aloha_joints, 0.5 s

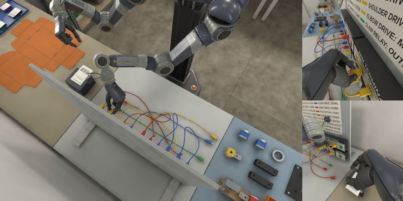R joints 62 47 -12 90 81 -115 -6, 413 -368 272, -1 62 -79, 96 24 17, 12, tips 15 28 124, 15 66 126, 6 44 74, -10 40 66, -22 39 59. L joints -40 59 -6 51 -45 -108 132, 592 -36 181, 58 -2 -81, 2 -100 4, 2, tips 12 -36 124, 15 -60 126, 6 -45 63, -10 -43 56, -22 -42 51. Torso joints 530. Base. Camera 743 310 1056, -31 -23 -92, -54 84 -3
[-0.700, 1.025, -0.113, 0.885, -0.782, -1.892, 2.306, 0.02, 0.012, -0.036, 0.124, 0.015, -0.060, 0.126, 0.006, -0.045, 0.063, -0.010, -0.043, 0.056, -0.022, -0.042, 0.051, 1.091, 0.814, -0.202, 1.568, 1.413, -2.000, -0.113, 0.13, 0.015, 0.028, 0.124, 0.015, 0.066, 0.126, 0.006, 0.044, 0.074, -0.010, 0.040, 0.066, -0.022, 0.039, 0.059, 0.530, 0.000, 0.000, 0.000]

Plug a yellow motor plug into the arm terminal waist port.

[-0.695, 1.065, -0.107, 0.803, -0.773, -1.842, 2.328, 0.00, 0.019, -0.068, 0.108, 0.022, -0.024, 0.107, 0.006, -0.045, 0.062, -0.010, -0.043, 0.056, -0.022, -0.042, 0.051, 1.089, 0.816, -0.204, 1.558, 1.409, -1.997, -0.118, 0.12, 0.015, 0.028, 0.125, 0.015, 0.066, 0.126, 0.006, 0.044, 0.074, -0.010, 0.040, 0.066, -0.021, 0.039, 0.059, 0.530, 0.000, 0.000, -0.001]
